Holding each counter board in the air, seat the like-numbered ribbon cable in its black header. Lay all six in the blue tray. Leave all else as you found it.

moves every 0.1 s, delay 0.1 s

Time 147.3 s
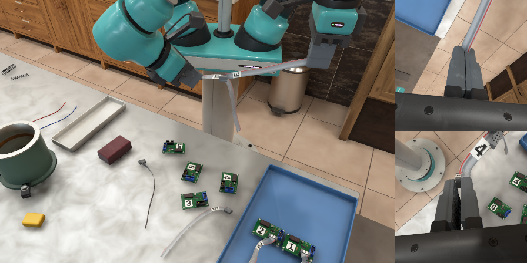C544 R502595394563571531545500411005 L558574371500600500518500598000

hold
hold
hold
hold
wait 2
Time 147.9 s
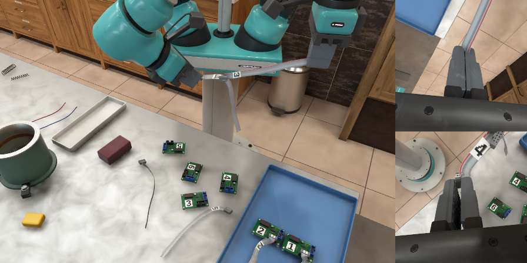C544 R502595394563571531545500411005 L558574371500600500518500598000

hold
hold
hold
hold
hold
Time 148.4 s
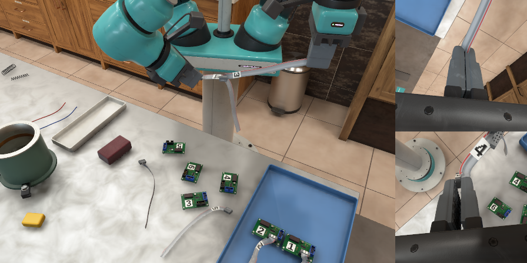C544 R502595394563571531545500411005 L558574371500600500518500598000

hold
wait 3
R498503500501503501500 L499500500
R497507501503508503500 L498500501
R494513504507517506500 L497500502
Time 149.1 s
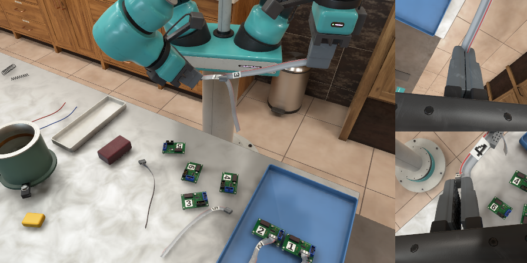C544 R501596394563571530542501409005 L557574371500600500518500598000

R491520507511526508500 L496499502
R488526510514534509500 L494499503
R487528513516540509500 L493499503
R486529515517543508500 L491499504
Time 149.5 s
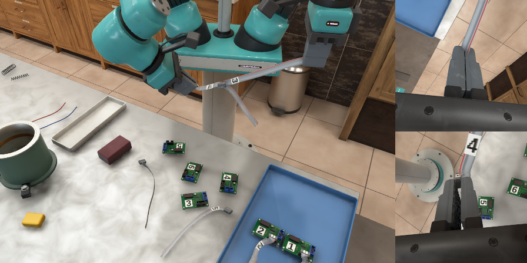C544 R497605398565575515498522402005 L555574372500600500517500598000

R487529516517543506500 L491500504
R486529517517543503500 L492500504
R486529517517544500500 L492499504
R486529517517545498500 L492499504
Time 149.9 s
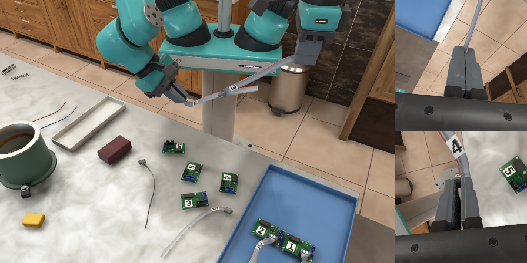C544 R491618405562578493439543433005 L551574374500600500518500598000

R485529516516544496500 L492499504
R485529513515541493500 L491499504
R485529510513538492500 L491499504
R484525508509528494500 L492500503
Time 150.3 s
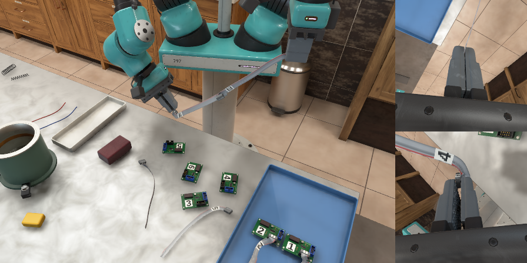C544 R485631411557577472419558495005 L548573376500600500518500598000

R483521506506518496500 L492500503
R482518505503509497500 L491500504
R483515505 L492499504
R483514505500500500500 L492499504
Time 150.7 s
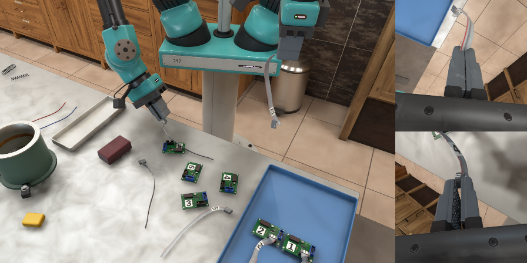C544 R477640414554577465424562518005 L544573377500600500518500598000

R484512505 L493499504
R486510504 L493500503
R489507503 L494500502
R494504501 L496500501
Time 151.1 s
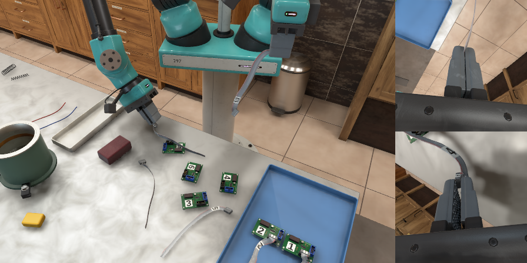C544 R471645416554577465423562518005 L541573379500600500518500598000

R496502501500500500510 L498499501
R498501501500500500509 L499500501
hold
hold
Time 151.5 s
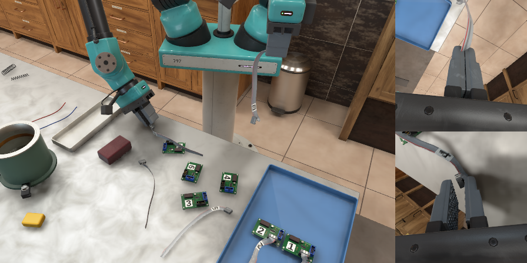C544 R469646416554577465423562518014 L540573379500600500518500598000

hold
R500499500
R499499500
R498497501
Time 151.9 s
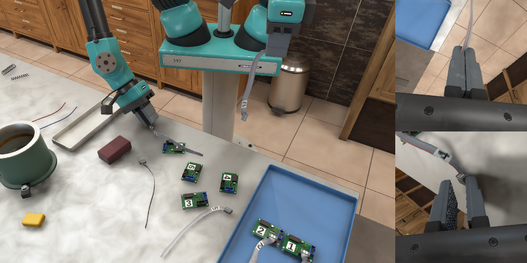C544 R469646416554577465423562518014 L540573379500600500518500598000

R497495502
R496492503
R495489503
R494486504
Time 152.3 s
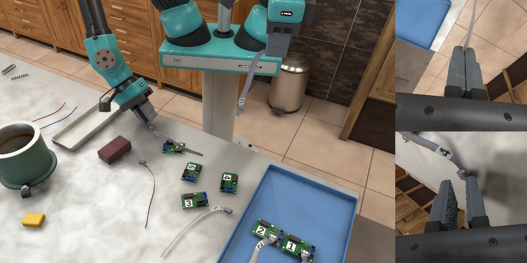C544 R468643417554577465423562518014 L540573379500600500518500598000

R493485504
R495488503
R497492502
hold
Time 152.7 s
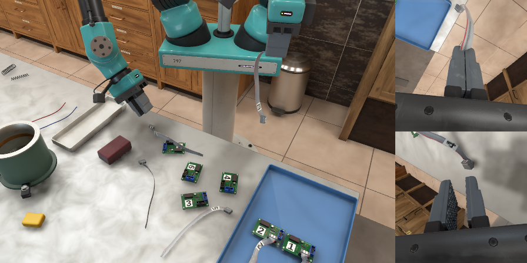C544 R465637419554577465423562518014 L540573379500600500518500598000

hold
R500500500
hold
hold
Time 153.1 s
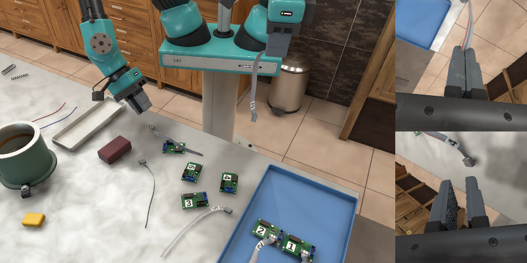C544 R465637419554577465423562518014 L540573379500600500518500598000

hold
hold
hold
hold
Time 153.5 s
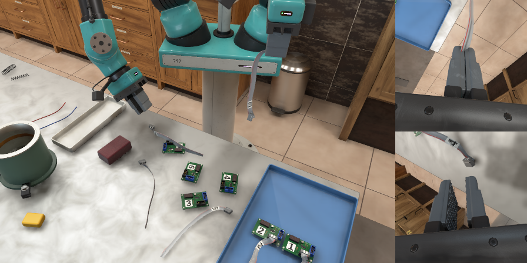C544 R465637419554577465423562518014 L540573379500600500518500598000

hold
hold
hold
hold
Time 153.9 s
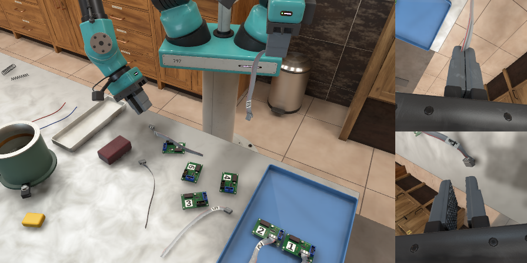C544 R465637419554577465423562518014 L540573379500600500518500598000

hold
hold
hold
hold
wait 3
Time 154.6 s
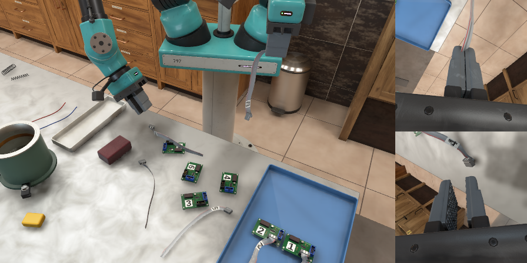C544 R465637419554577465423562518014 L540573379500600500518500598000

hold
hold
hold
hold
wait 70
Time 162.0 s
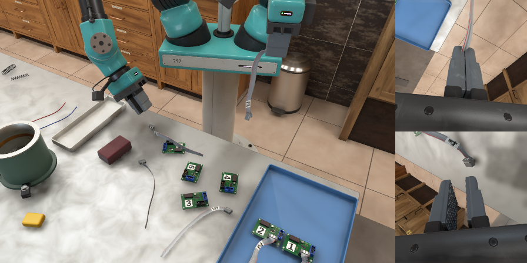C544 R465637419554577465423562518014 L540573379500600500518500598000

hold
hold
hold
hold
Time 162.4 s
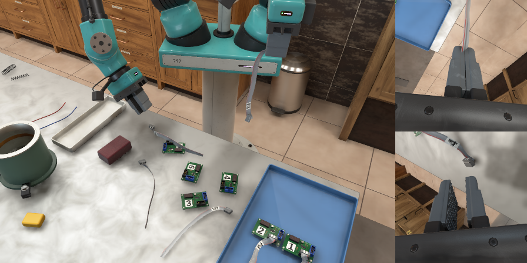C544 R465637419554577465423562518014 L540573379500600500518500598000

hold
R501494499500500499514 L499499499500503500500
R502486498500501497500 L497498499500506500500
R506476496500501494500 L495497499500509500500
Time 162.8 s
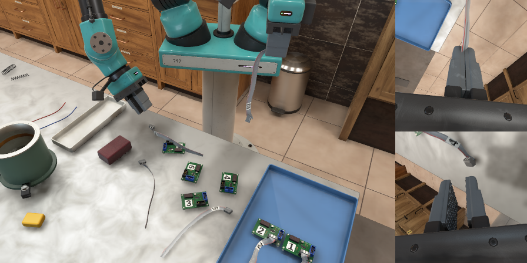C544 R465635418555576465424563518022 L540573379500600500521500598000

R510469492500502491500 L494496499500513500500
R515466488500502490500 L492495499500517500500
R518465484500502489500 L490494498500520500500
R522467482501502489500 L488493497500524500500
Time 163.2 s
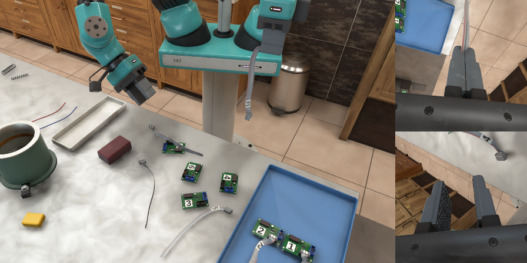C544 R471621414563568463434572520028 L536571378500600500542500591000

R524469480501502489500 L486492497500528500500
R526472479501502489500 L486491496500530501500
R527474478500501489500 L485490496500531501500
R529476477500501489500 L485491497500531500500
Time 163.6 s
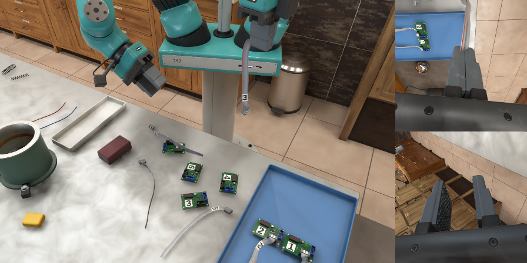C544 R481608405572558462447581524028 L531567377500600500576500565000

R530478476501501488500 L484491497500531500500
R532481476501501488500 L485490496500531500500
R533483476501501489500 L486491497500530500500
R532487477501501490500 L488492498500526500500
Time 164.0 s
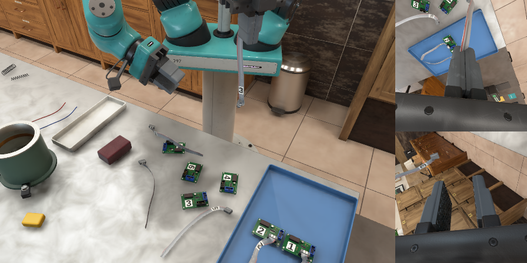C544 R495599395580545462462589525028 L524563375500600500597500523000

R531491478501501490500 L489493498500522500500
R527495482501501491500 L490495497500518501500
R523498487501500492500 L493496498500515501500
R515500492500500495500 L495497499500511500500
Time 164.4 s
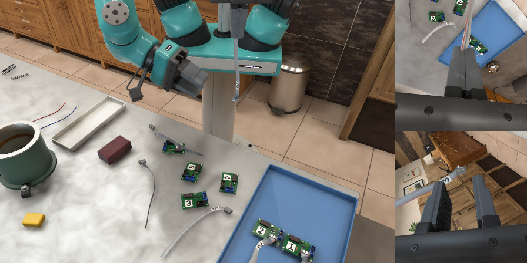C544 R508595386586535462475593528028 L519560374500600500600500492000

R508501496 L497498499500507500500
R502500499500500499500 L498499500500503500500
hold
hold
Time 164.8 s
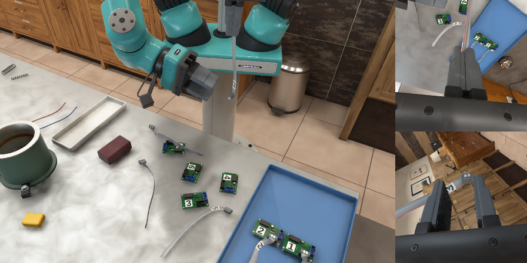C544 R511595384587532462478593528028 L518559374500600500598500482000

hold
hold
hold
hold
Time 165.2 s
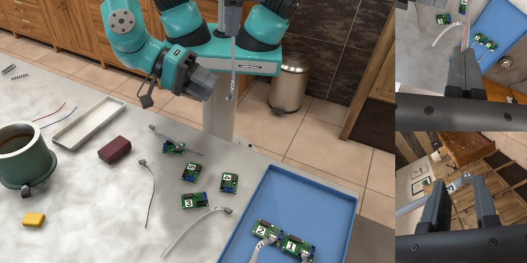C544 R511595384587532462478593528028 L518559374500600500598500483000

hold
R503502497500501500497
R506505494
R508509492500501501500
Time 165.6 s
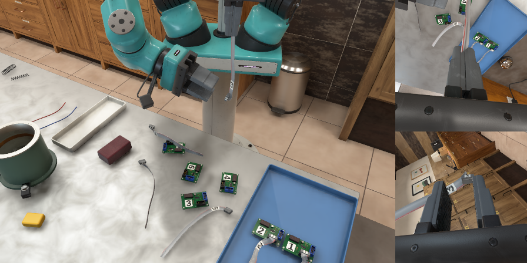C544 R512596384587532461478593528025 L518559374500600500598500483000

R510510490499501501500
R510508491499501501500
R509506493
R507503496
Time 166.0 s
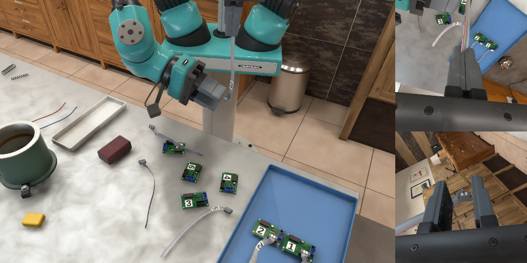C544 R516600380586533460477593528025 L518559374500600500598500483000

R505502498
hold
hold
R500500500500500500482
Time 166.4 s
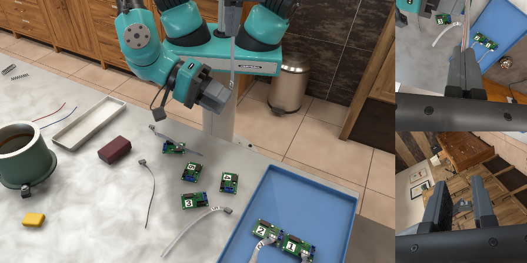C544 R518601379586533460477593528025 L518559374500600500598500483000

hold
hold
hold
hold
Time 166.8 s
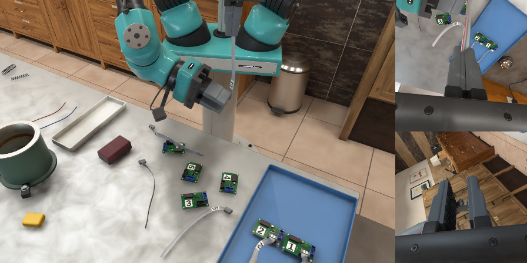C544 R518601379586533460477593528016 L518559374500600500598500483000

hold
R500500500500500500510
R500500500500500500506
hold
hold
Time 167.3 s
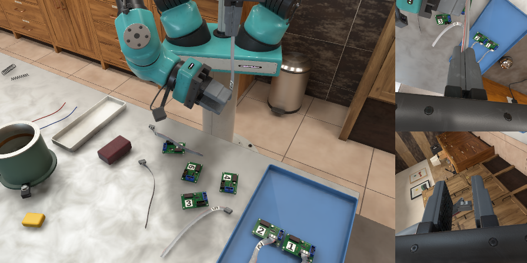C544 R518601379586533460477593528022 L518559374500600500598500483000

R499500500
R499501500
R499501500
hold
